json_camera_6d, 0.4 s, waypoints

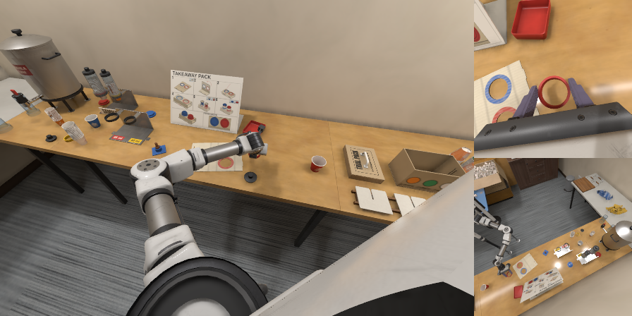R 87 -33 896, 11 11 99, 98 14 -13, 59. Base. Camera 702, 0 -67 -74
{"arm": {"position": [0.087, -0.033, 0.896], "rotation": [0.156, -0.984, 0.087, 0.981, 0.144, -0.128], "gripper": 0.059}, "base": [0.000, 0.000, 0.000]}

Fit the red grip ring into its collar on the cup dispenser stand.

{"arm": {"position": [0.013, -0.112, 0.779], "rotation": [0.156, -0.984, 0.089, 0.981, 0.144, -0.128], "gripper": 0.056}, "base": [0.000, 0.000, 0.000]}
